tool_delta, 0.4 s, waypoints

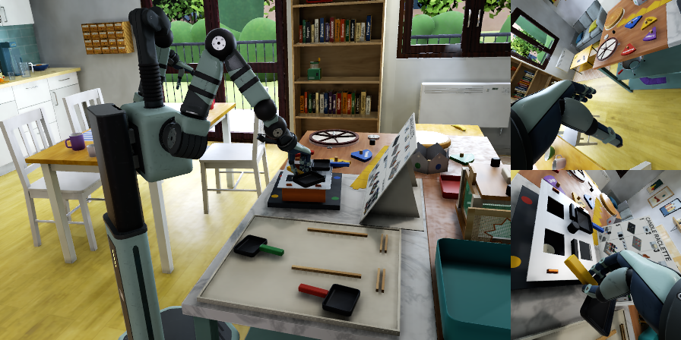R 118 521 1324, 3 100 0, 82 -2 58, 13, tips 12 24 104, 19 50 105, 4 50 105, -9 36 47. L -317 317 1912, 0 100 0, -86 0 -52, 81, tips 13 10 103, 18 -89 104, 3 -89 105, -11 -90 102. Base. Camera 1518, -2 36 93, 100 5 0

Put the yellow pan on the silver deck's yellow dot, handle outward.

R597520496500500437488t502519493i499490496m500490495r500500500 L500500500 B500500500
